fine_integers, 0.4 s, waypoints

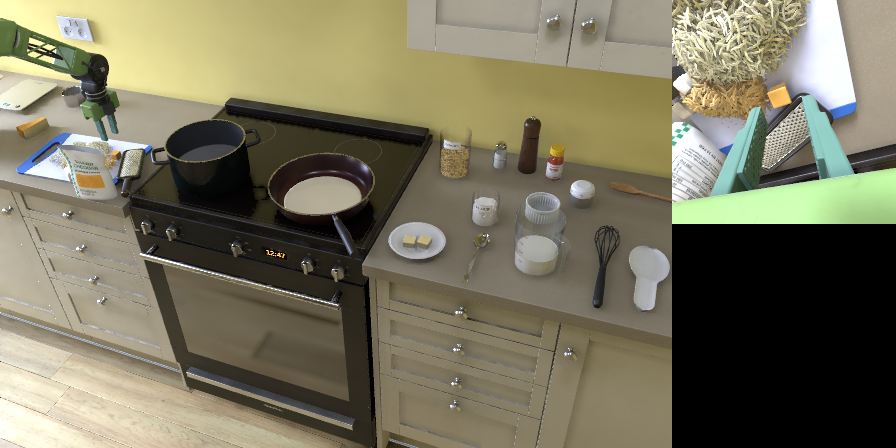R 984 -21 995, 0 0 -100, 100 -10 0, 37. Base. Camera -449 -1503 2099, 70 35 -62, 39 -92 -7
98402,-2136,99486,-23242,-21122,-51,3658,0,0,0

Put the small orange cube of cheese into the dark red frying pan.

97711,-2593,93056,-21978,-22451,-2,3657,-1,0,0
